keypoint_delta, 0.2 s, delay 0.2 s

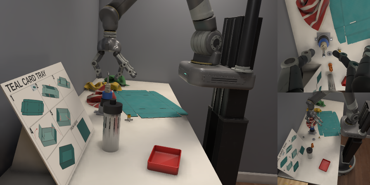R -131 211 1171, 1 100 0, 100 -1 -6, 58, tips 0 -41 176, 30 124 157, 0 40 178, -30 124 157. Camera 405, 2 24 97, 100 -8 0

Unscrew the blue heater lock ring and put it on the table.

R502573501516499544482501456t500499500i500500500m500500500r500500500
